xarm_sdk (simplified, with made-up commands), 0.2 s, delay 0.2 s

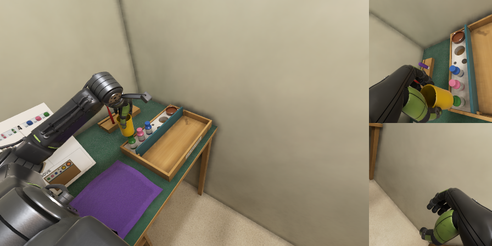R 385 -380 196, 0 -3 -100, 97 24 -1, 42, tips 15 18 124, 21 75 125, 4 75 125, -12 76 122, -28 78 109. L 397 478 195, -9 13 -99, -85 -53 1, 47, tips 15 -14 125, 21 -74 126, 4 -76 125, -13 -70 121, -28 -71 109. Base. Head 30 42. Camera 93 42 611, 64 37 -67, 50 -87 0
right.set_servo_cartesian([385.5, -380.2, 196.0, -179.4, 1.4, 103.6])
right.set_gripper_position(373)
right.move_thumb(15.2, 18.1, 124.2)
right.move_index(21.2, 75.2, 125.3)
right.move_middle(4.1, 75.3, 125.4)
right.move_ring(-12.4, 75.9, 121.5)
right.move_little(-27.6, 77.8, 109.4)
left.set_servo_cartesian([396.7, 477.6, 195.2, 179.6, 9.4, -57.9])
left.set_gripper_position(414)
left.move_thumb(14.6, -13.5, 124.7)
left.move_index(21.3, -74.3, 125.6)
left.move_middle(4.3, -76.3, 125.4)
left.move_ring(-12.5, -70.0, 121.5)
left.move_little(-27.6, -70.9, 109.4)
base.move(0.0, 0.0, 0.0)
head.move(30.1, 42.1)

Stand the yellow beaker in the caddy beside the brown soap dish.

right.set_servo_cartesian([386.0, -380.4, 195.5, -179.4, 1.3, 103.7])
right.set_gripper_position(374)
right.move_thumb(15.4, 17.5, 124.2)
right.move_index(21.2, 75.2, 125.2)
right.move_middle(4.1, 75.8, 125.4)
right.move_ring(-12.3, 75.7, 121.5)
right.move_little(-27.7, 78.4, 109.4)
left.set_servo_cartesian([487.0, 471.7, 194.8, 179.7, 9.1, -59.0])
left.set_gripper_position(281)
left.move_thumb(15.6, -31.5, 121.7)
left.move_index(20.3, -65.2, 123.5)
left.move_middle(3.9, -69.3, 124.4)
left.move_ring(-12.2, -68.2, 120.8)
left.move_little(-27.5, -70.7, 109.3)
head.move(30.0, 42.1)
